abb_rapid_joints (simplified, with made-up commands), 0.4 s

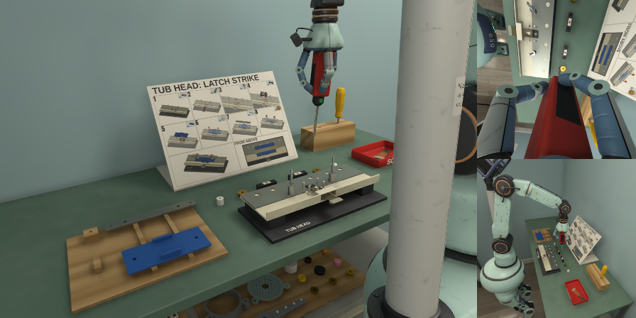R joints 11 3 109 3 64 11, 393 -68 261, -2 4 -100, 91 -40 -3, 36, tips 0 -21 143, 25 -3 142, -9 30 142. Torso joints 305. Base. Camera -234 500 422, 82 -43 -39, -48 -88 -4
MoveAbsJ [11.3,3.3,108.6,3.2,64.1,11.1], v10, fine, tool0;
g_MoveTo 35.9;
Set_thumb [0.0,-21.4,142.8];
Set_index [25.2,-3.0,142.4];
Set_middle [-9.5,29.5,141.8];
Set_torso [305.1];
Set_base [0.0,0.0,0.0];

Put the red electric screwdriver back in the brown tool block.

MoveAbsJ [17.3,13.0,95.5,4.7,65.9,54.7], v300, fine, tool0;
g_MoveTo 20.6;
Set_thumb [0.0,7.2,124.7];
Set_index [-17.7,-10.0,112.0];
Set_middle [18.5,-9.5,111.8];
